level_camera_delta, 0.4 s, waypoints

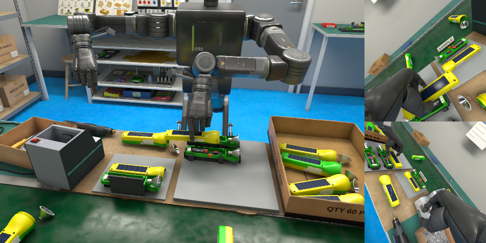R -305 368 867, 0 100 0, 33 0 -94, 5, tips 15 33 125, 16 61 126, 7 44 74, -10 40 66, -21 39 60. L 38 462 726, -1 100 -1, 15 1 99, 22, tips 15 -20 124, 15 -70 125, 6 -45 63, -10 -42 56, -22 -41 51. Camera 1322, 0 50 87, 100 -1 0

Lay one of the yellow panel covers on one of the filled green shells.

R500500500500500500499t500500500i500500500m500500500r500500499l500500500 L568530503501500500485t501482496i503517495m500500500r500499499l500499499
